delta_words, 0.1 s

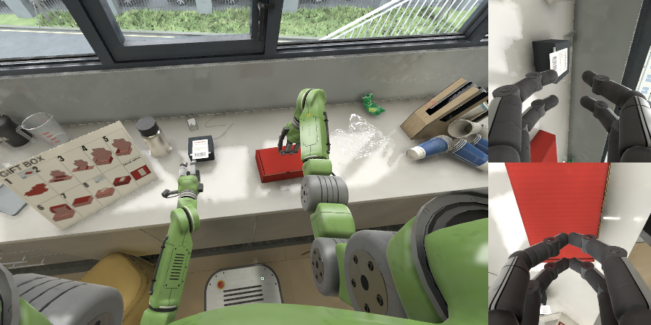R 176 651 499, -17 99 -3, 18 0 -98, 0, tips 18 -7 147, 18 5 147, -18 5 147, -18 -7 147. L -210 643 399, -14 35 93, -5 -94 34, 29, tips 19 22 147, 18 -22 146, -18 -22 147, -18 22 146. Base. Head -7 56. Camera 812, 0 83 56, 100 0 0

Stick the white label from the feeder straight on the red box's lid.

R left 1 up 1 near 1 tipaway 0 open 1t500503498i500495498m500494498r500506498 L right 5 down 23 away 16 tipaway 0 open 1t500500500i500500500m500500500r500500500 B500500500
